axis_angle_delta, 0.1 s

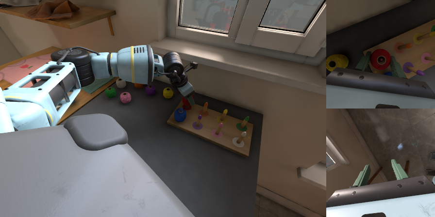R 312 -376 655, 48 0 -87, -87 1 -48, 60. L 616 333 820, 40 -16 -90, -34 -94 1, 53. Base. Head 46 46. Camera 186 58 1264, 49 50 -72, 72 -70 0

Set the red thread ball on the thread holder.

left position: 0.0 0.0 -0.5; gripper: 5.0
base: 0.0 0.0 0.0
